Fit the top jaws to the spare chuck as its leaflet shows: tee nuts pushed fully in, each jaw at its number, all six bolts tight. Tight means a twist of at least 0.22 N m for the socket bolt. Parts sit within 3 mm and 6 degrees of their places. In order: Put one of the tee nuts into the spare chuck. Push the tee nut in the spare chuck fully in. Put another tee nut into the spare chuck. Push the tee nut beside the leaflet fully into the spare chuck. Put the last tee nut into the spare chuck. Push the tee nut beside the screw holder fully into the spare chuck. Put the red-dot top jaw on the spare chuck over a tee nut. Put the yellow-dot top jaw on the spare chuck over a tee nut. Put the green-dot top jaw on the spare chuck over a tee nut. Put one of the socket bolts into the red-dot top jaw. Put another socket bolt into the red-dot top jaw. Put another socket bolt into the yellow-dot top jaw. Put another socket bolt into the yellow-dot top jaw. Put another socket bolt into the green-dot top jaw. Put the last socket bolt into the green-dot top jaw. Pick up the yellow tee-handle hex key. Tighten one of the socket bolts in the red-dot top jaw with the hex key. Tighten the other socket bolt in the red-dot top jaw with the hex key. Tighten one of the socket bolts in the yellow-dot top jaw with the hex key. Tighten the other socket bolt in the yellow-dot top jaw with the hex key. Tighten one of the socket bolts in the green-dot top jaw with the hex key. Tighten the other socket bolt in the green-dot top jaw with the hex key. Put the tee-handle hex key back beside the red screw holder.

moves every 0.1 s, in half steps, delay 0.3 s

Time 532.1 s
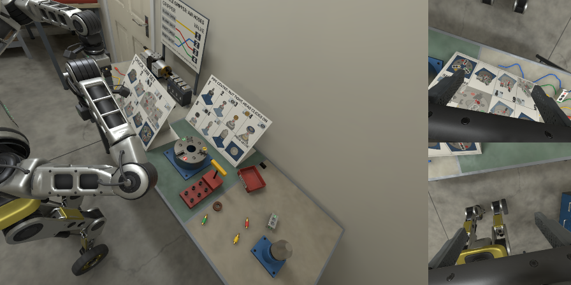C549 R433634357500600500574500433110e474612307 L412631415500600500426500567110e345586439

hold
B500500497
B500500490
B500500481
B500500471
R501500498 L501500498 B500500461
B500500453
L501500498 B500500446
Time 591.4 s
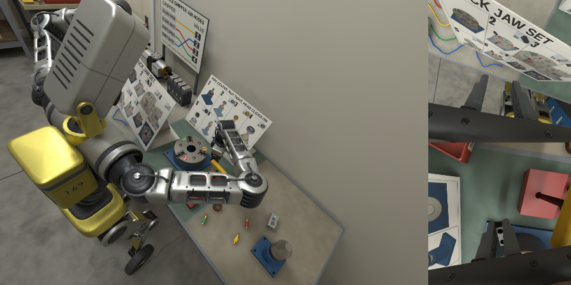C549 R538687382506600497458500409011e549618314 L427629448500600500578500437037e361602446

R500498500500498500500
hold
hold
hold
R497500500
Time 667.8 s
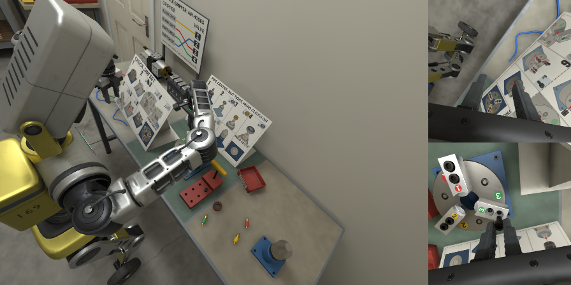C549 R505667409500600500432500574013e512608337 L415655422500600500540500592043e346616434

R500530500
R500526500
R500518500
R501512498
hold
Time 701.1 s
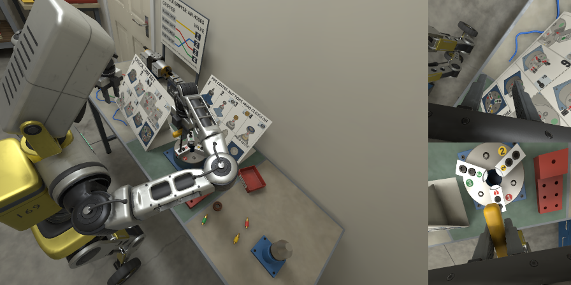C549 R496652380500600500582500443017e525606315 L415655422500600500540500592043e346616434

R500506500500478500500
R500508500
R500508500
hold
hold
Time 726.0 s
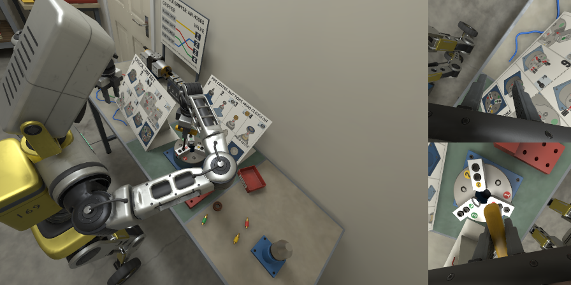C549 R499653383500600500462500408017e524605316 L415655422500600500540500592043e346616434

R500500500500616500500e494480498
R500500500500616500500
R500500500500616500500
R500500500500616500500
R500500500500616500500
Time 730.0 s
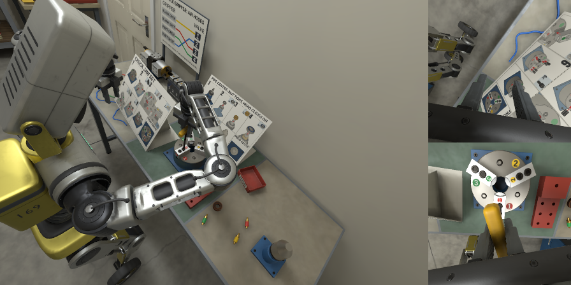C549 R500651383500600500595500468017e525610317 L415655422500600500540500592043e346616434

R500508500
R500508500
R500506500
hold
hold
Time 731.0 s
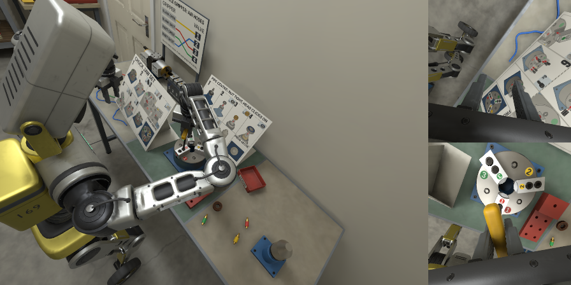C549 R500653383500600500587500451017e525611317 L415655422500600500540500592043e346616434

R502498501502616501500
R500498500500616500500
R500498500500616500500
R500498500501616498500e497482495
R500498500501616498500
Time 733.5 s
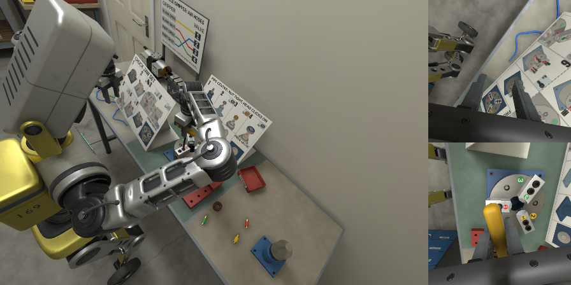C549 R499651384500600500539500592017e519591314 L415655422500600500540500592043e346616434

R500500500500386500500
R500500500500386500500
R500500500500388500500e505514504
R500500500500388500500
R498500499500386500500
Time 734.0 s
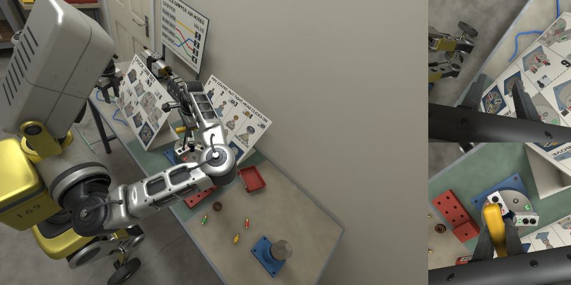C549 R499651384499600500437500578017e522598315 L415655422500600500540500592043e346616434

R500500500500386500500
R500500500500386500500
R500500500500386500500e503510503
R500500500500386500500
R500500500500388500500
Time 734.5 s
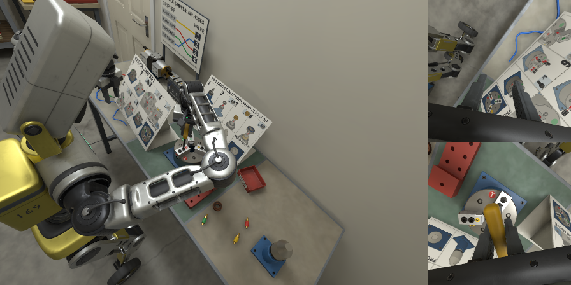C549 R499651384500600500402500480017e523602316 L415655422500600500540500592043e346616434

R501500498500388500500
R500500500500386500500
R500500500500386500500
R500500500500386500500e502508501
R500500500500386500500
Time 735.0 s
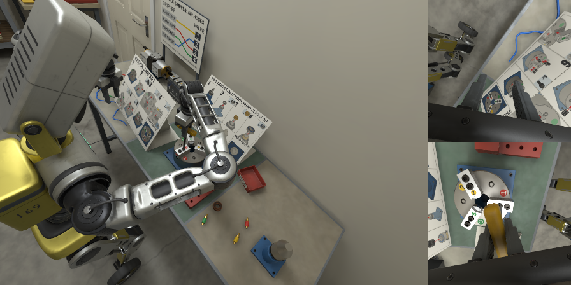C549 R499651384500600500482500402017e524606317 L415655422500600500540500592043e346616434

R500500500500386500500
R500500500500386500500
R500500500500386500500
R500500500500388500500
R500500500500396500500e499504504
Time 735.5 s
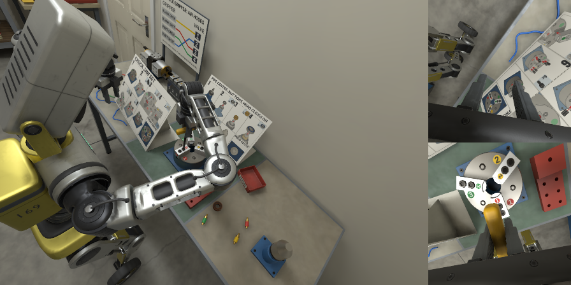C549 R500651383500600500579500439017e525610317 L415655422500600500540500592043e346616434

R500502500498434499500
R499504502
R500508500500496500500
R500510500
hold
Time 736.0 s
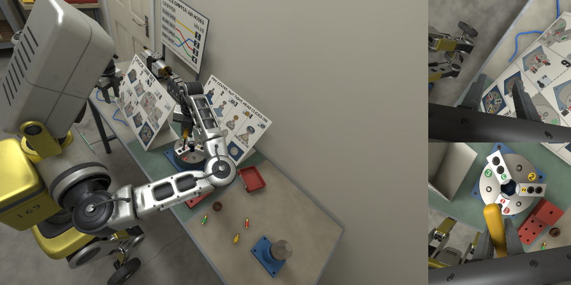C549 R499652384500600500600500496017e525611318 L415655422500600500540500592043e346616434

hold
hold
R500498500503550500500
R500500500503600500500
R500500500502614501500
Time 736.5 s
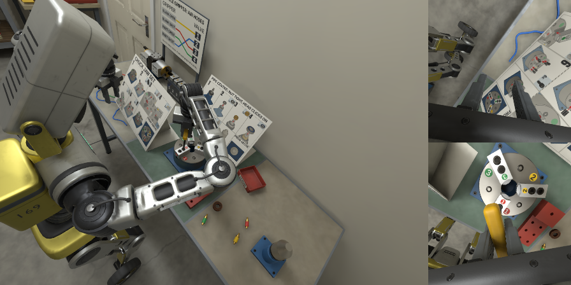C549 R500653384500600500600500497017e525612318 L415655422500600500540500592043e346616434

R502500501500616500500
R499500502500616500500e497482497
R500500500501616498500
R500500500501616498500
R500500500502616501500
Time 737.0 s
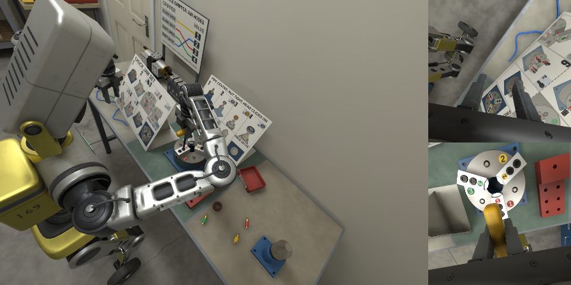C549 R499653383500600500538500407017e525610317 L415655422500600500540500592043e346616434

R500500500500616500500
R500500500500616500500
R500500500500616500500e496482499
R500500500500616500500
R500500500500614500500
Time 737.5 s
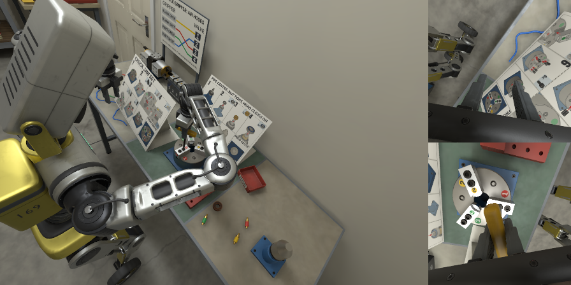C549 R499654383500600500434500425017e524607316 L415655422500600500540500592043e346616434

R499498502500614500500
R499498502500616500500e494480498
R500498500500616500500
R500498500500616500500
R500498500500616500500
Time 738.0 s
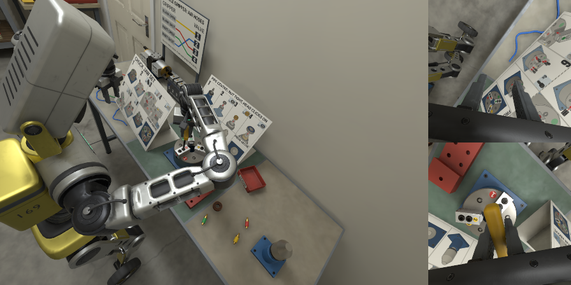C549 R499654384500600500401500515017e523602316 L415655422500600500540500592043e346616434

R500498500500616500500
R499498502500616500500e491476498
R499498502500616500500
R499500502501616498500
R500500500501616498500
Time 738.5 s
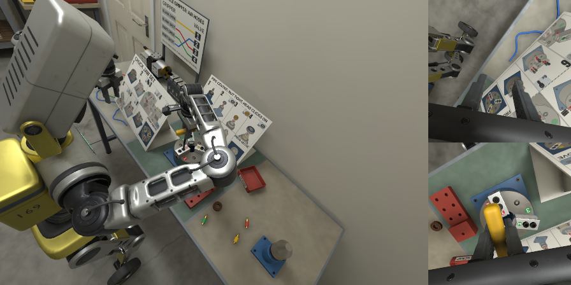C549 R500654384500600500470500595017e522597315 L415655422500600500540500592043e346616434

R500498500502606501500
R500490500
R499484502500494500500
R499488502500440500500
R500498500500404500500
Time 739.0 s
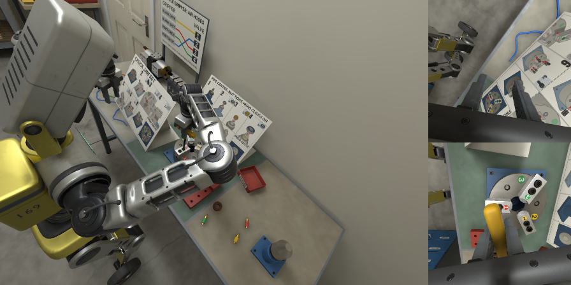C549 R500653383500600500557500582017e520593314 L415655422500600500540500592043e346616434

R501500498500390500500e507516501
R501500498500386500500
R500500500500386500500
R500500500500388500500
R500500500500388500500
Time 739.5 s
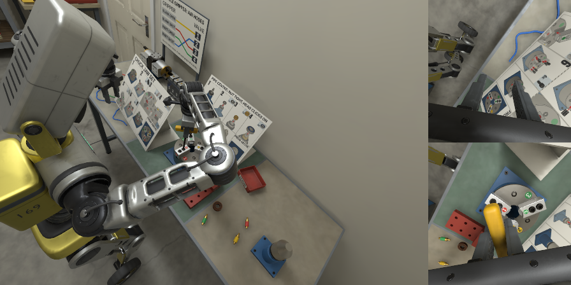C549 R499652384499600500465500594017e521596315 L415655422500600500540500592043e346616434

R500500500500386500500e504512501
R500500500500386500500
R500500500500386500500
R500500500500386500500
R498500499500388500500
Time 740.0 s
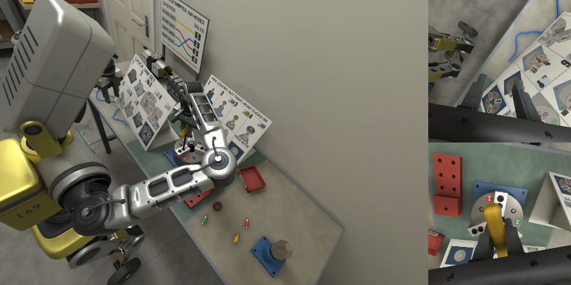C549 R499652384500600500401500513017e523601316 L415655422500600500540500592043e346616434

R500500500500388500500
R500500500500386500500
R500498500500386500500e502508501
R500500500500386500500
R500500500500386500500
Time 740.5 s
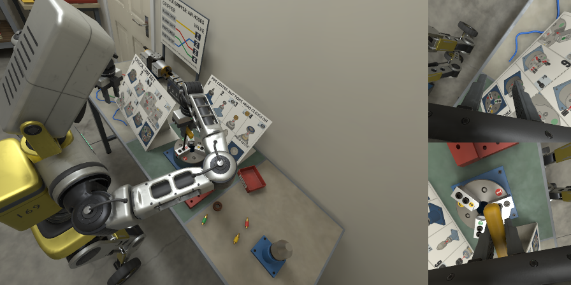C549 R499652384500600500434500425017e524606317 L415655422500600500540500592043e346616434

R500500500500386500500
R500500500500386500500
R500500500498388499500e500506503
R500500500498388499500
R500498500500386500500
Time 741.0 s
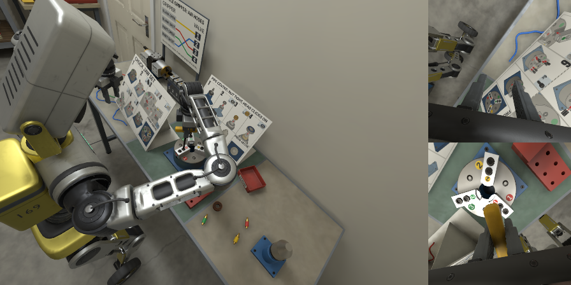C549 R499652384500600500537500407017e525610317 L415655422500600500540500592043e346616434

R500500500500386500500
R500500500500394500500
R500504500500434500500
R500506500500478500500
R500508500
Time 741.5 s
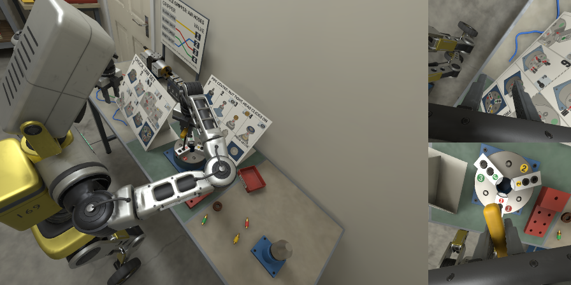C549 R499652384500600500599500487017e525613318 L415655422500600500540500592043e346616434

R500508500
hold
hold
hold
R500500500500548500500
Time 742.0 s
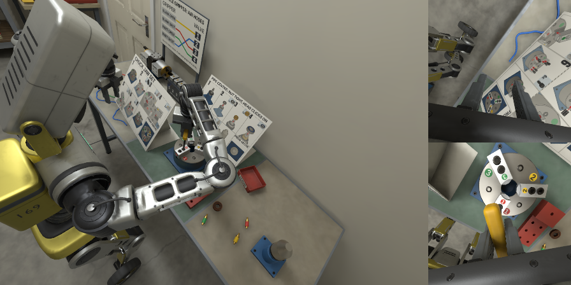C549 R500654383500600500600500496017e525614318 L415655422500600500540500592043e346616434

R500500500500598500500e500486494
R500500500500614500500
R500500500502616501500
R500500500500616500500
R499500502500616500500
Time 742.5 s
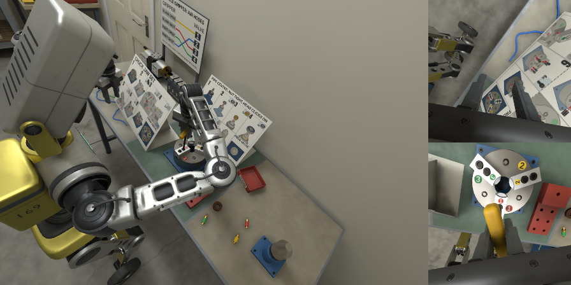C549 R499654383500600500581500442017e525612317 L415655422500600500540500592043e346616434

R499500502501616498500
R500500500501616498500e498484496
R500500500502616501500
R500500500502616501500
R499500502500616500500
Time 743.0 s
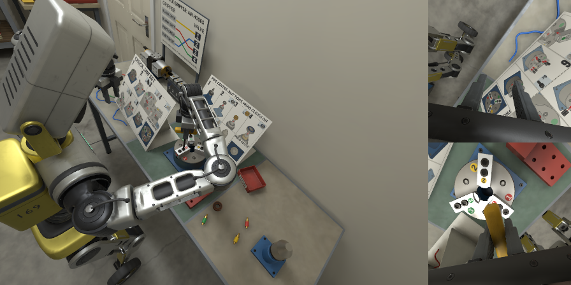C549 R499654383500600500472500404017e525609317 L415655422500600500540500592043e346616434

R499500502500616500500e496482499
R500500500500616500500
R500500500502616501500
R500500500502616501500
R499500502500616500500
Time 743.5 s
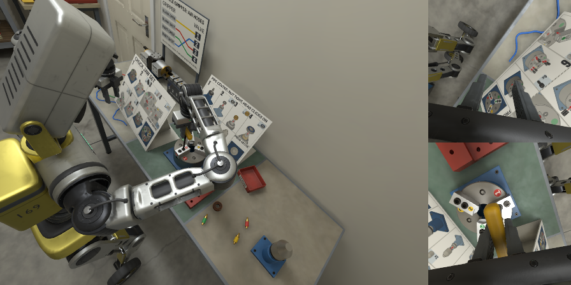C549 R499654383500600500402500482017e524605316 L415655422500600500540500592043e346616434

R499500502500616500500e493480499
R499500502500616500500
R500498500502616501500
R500498500502616501500
R499498502502616501500
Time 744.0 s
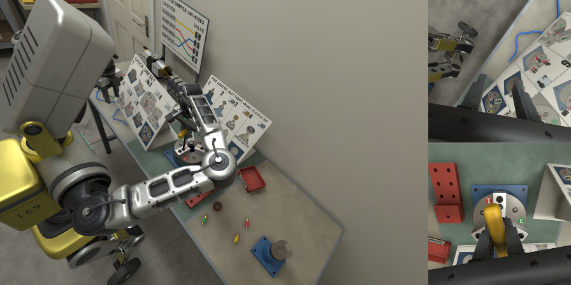C549 R499654384500600500432500573017e523601315 L415655422500600500540500592043e346616434

R499498502500616500500e490476499
R499498502500616500500
R499498502502606501500
R500490500502554501500
R499484502502492501500
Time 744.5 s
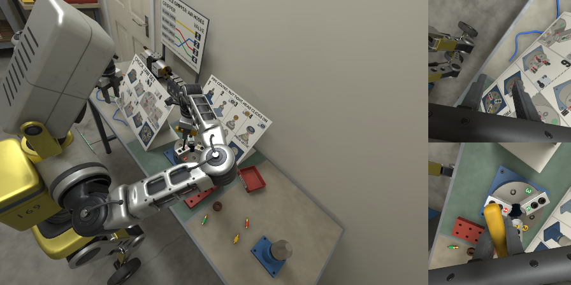C549 R499654384500600500536500593017e521595315 L415655422500600500540500592043e346616434

R499488502500440500500
R500498500500404500500
R501500498500390500500
R501500498500388500500
R500500500501386498500e505512504
